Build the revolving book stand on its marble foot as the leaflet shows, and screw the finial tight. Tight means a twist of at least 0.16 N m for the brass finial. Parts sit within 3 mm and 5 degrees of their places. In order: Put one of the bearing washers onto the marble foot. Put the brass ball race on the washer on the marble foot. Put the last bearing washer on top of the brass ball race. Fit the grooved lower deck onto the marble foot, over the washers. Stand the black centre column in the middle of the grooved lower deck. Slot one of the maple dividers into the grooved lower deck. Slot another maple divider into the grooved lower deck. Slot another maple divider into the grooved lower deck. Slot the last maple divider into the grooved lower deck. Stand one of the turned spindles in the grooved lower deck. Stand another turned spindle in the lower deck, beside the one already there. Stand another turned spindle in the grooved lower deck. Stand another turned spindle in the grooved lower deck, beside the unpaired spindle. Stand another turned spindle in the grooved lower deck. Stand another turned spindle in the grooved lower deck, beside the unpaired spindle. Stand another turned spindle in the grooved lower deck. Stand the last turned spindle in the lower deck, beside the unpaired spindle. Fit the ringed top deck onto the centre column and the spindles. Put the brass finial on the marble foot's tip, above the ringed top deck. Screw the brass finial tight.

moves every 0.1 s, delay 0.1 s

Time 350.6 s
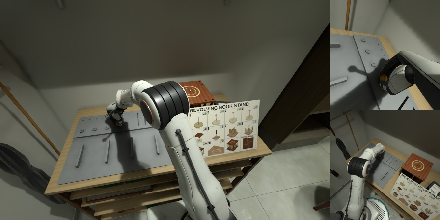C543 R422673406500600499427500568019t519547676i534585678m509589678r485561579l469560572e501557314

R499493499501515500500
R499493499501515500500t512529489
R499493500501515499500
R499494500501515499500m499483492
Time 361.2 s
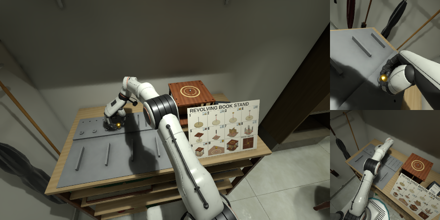C543 R423673403500600500410500456021t522544676i534586678m509587678r486557590l470556582e497581334

Rt503529490m499484494r500500496l501501496
Rr500501496
Rr499501496l500501497
R502497500500504500500r499501496l500501497
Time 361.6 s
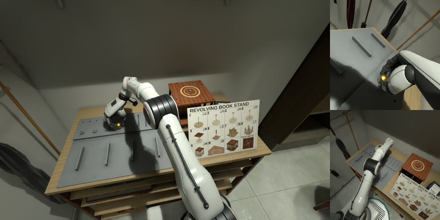C543 R423673403500600500410500456020t522545676i533586678m509586678r486558585l470557577e497581335

R502496500500510500500
R502496499501519500500r500501497l500501497
R501495499501526500500
R501495499501529500500r500502498l500501498
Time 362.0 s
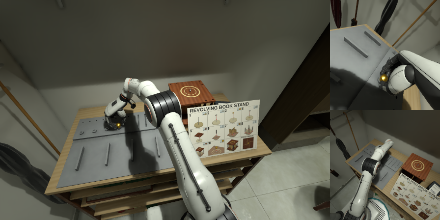C543 R424673402500600499403500475020t519545676i534585678m509587678r486559581l469558573e499575332

R501495500501529500500
R501495500501523500500t510529490m499483492r499502499
R502495500502515500500
R502495500502507500500
